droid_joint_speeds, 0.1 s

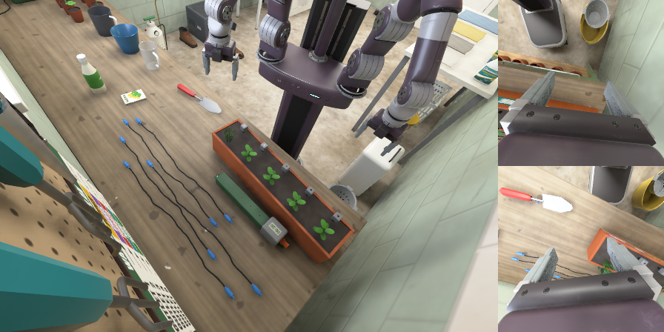R joints 15 3 9 118 -2 52 -29, 341 -271 1167, -6 -1 -100, -26 97 1, 94. L joints 26 9 9 124 -6 43 -39, 310 327 1122, -10 3 -99, 30 95 0, 94. Torso joints 812. Base. Camera 978 120 1700, -51 -17 -84, -46 88 10

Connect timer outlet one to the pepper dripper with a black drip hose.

[-0.13, 0.39, 0.07, -0.28, -0.21, -0.04, -0.30, 0.07, -0.13, 0.39, 0.00, -0.36, -0.25, 0.13, -0.40, 0.07, 0.000, 0.000, 0.000, 0.00]
